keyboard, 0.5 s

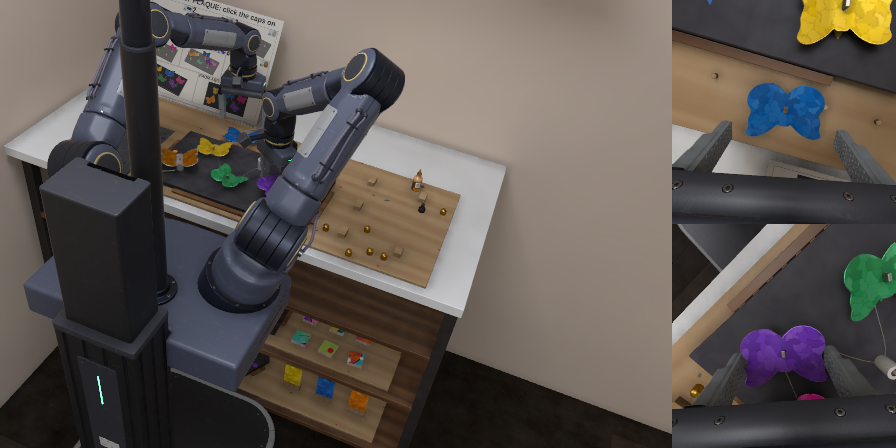R -21 980 1263, -1 100 -1, -56 0 83, 80. L -125 982 1548, 5 100 -5, -98 5 17, 104. Base. Camera 1905, 9 65 75, 99 -13 0

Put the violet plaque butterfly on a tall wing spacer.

R> f7 z13
